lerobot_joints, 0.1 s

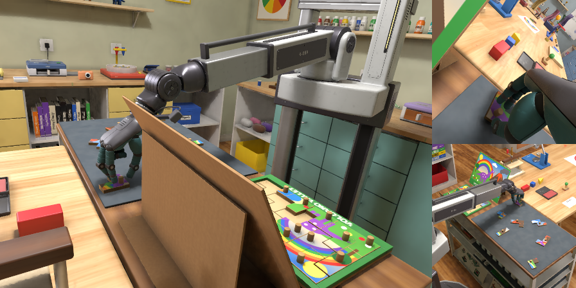R joints 12 79 203 -1 -42 2, 819 -142 36, 0 1 -100, 97 -22 0, 24, tips 15 28 122, 24 67 123, 6 67 122, -8 32 78, -18 32 70. Torso joints 645. Base. Camera 1194 398 360, -76 -56 -34, -62 78 9
{"j1.pos": 11.5, "j2.pos": 79.0, "j3.pos": 202.6, "j4.pos": -0.5, "j5.pos": -42.0, "j6.pos": 1.9, "grip.pos": 26, "thumb_x.pos": 14.8, "thumb_y.pos": 27.7, "thumb_z.pos": 121.7, "index_x.pos": 23.8, "index_y.pos": 67.2, "index_z.pos": 122.7, "middle_x.pos": 6.3, "middle_y.pos": 66.7, "middle_z.pos": 122.4, "ring_x.pos": -8.2, "ring_y.pos": 31.7, "ring_z.pos": 78.2, "little_x.pos": -18.0, "little_y.pos": 32.2, "little_z.pos": 70.3, "t1.pos": 645.3, "forward.pos": 0.0, "left.pos": 0.0, "turn_left.pos": 0.0}

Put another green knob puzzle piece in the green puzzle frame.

{"j1.pos": 11.5, "j2.pos": 78.6, "j3.pos": 202.9, "j4.pos": -0.6, "j5.pos": -41.5, "j6.pos": 1.9, "grip.pos": 26, "thumb_x.pos": 15.0, "thumb_y.pos": 27.4, "thumb_z.pos": 121.5, "index_x.pos": 23.8, "index_y.pos": 67.4, "index_z.pos": 122.7, "middle_x.pos": 6.3, "middle_y.pos": 66.7, "middle_z.pos": 122.4, "ring_x.pos": -8.2, "ring_y.pos": 30.9, "ring_z.pos": 77.0, "little_x.pos": -17.6, "little_y.pos": 32.6, "little_z.pos": 70.5, "t1.pos": 645.3, "forward.pos": 0.2, "left.pos": -0.1, "turn_left.pos": 0.0}
